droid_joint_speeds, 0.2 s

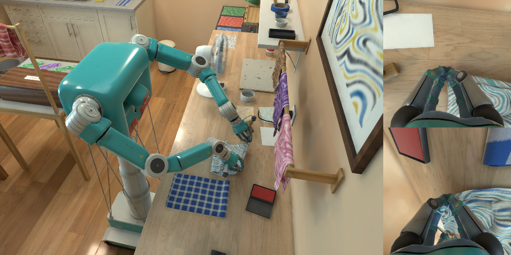R joints 50 11 -50 60 22 -54 -77, 623 -55 956, 60 17 -79, -58 77 -28, 3, tips 0 -5 126, 6 0 127, 0 11 123, -9 0 124. L joints 67 27 -84 62 43 -45 -150, 651 137 972, 61 -7 -79, 57 -65 50, 0, tips 0 5 126, 6 0 124, 0 -8 125, -6 0 122. Torso joints 633. Base. Camera 582 -909 2011, -16 71 -69, 98 22 -1

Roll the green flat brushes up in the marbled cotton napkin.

[0.04, -0.09, -0.01, -0.27, -0.06, 0.23, -0.01, 1.00, 0.000, 0.000, 0.000, 0.000, 0.000, 0.000, 0.000, 0.000, 0.000, 0.000, 0.000, 0.000, -0.07, -0.12, -0.01, -0.24, -0.10, 0.18, 0.01, 1.00, 0.000, 0.000, 0.000, 0.000, 0.000, 0.000, 0.000, 0.000, 0.000, 0.000, 0.000, 0.000, 0.000, 0.000, 0.000, 0.00]
